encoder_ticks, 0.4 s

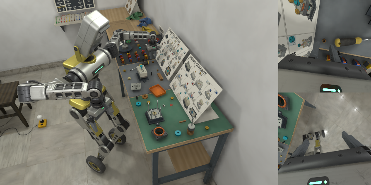R joints -20 127 34 106 -54 89 -147, 380 -309 293, 0 0 -100, 0 -100 0, 110. L joints 102 119 -104 90 -96 87 -74, 166 646 63, 0 -1 -100, -71 -71 1, 32. Torso joints 393. Base. Camera 890 -757 1055, -40 62 -67, 86 50 -5
1821,3493,2440,3254,1430,3060,378,110,3210,3407,864,3066,961,3036,1205,32,393,0,0,2048

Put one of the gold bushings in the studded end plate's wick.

1821,3494,2440,3253,1431,3060,378,110,3209,3402,842,3059,961,3013,1205,26,393,0,0,2048
